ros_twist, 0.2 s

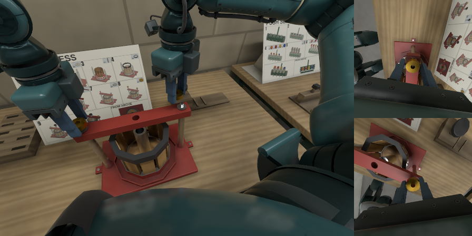R 365 -180 247, 0 1 -100, 46 -89 -1, 32. L 398 56 230, 0 0 -100, 94 -34 0, 42. Base. Head -28 47. Camera 99 -38 485, 60 -32 -74, -47 -88 0

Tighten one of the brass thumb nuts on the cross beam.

right_twist: {linear: {x: -0.004, y: -0.003, z: -0.002}, angular: {x: 0.00, y: 0.00, z: 0.00}}
right_gripper: {position: 0.019}
left_twist: {linear: {x: 0.000, y: 0.000, z: 0.000}, angular: {x: 0.00, y: 0.00, z: 0.00}}
left_gripper: {position: 0.042}
cmd_vel: {linear: {x: 0.000, y: 0.000}, angular: {z: 0.00}}
head: {pan: 0.00, tilt: 0.00}
